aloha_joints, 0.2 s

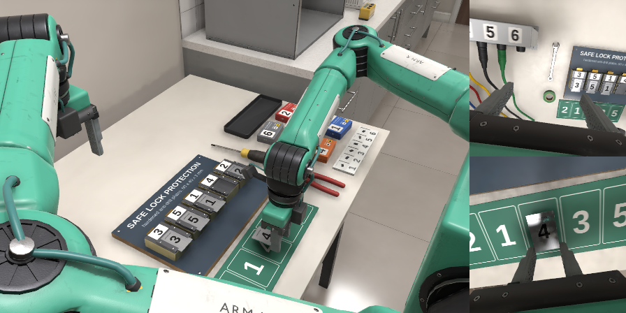R joints 93 26 -106 122 -96 76 -88, 420 -46 840, -1 0 -100, 9 -100 0, 39. L joints 114 34 -102 75 -71 97 -139, 681 233 1109, 0 0 -100, 0 -100 0, 110. Torso joints 570. Camera 158 517 1532, 45 -66 -61, -83 -56 0
[1.995, 0.588, -1.776, 1.310, -1.243, 1.694, -2.435, 1.00, 1.616, 0.446, -1.854, 2.127, -1.675, 1.326, -1.542, 0.35, 0.570]

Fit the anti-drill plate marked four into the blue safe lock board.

[1.995, 0.588, -1.776, 1.310, -1.243, 1.694, -2.434, 1.00, 1.665, 0.505, -1.818, 2.121, -1.603, 1.358, -1.663, 0.00, 0.570]
